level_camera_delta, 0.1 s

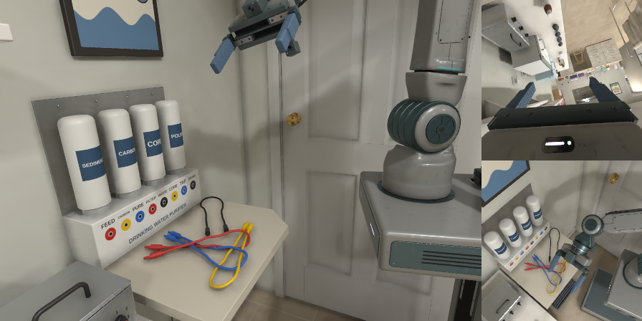R 12 -23 484, -35 55 -76, 83 -19 -52, 110. Base. Camera 424, -2 29 96, 100 6 0

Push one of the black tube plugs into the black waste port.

R501500500500500500500 B513500463
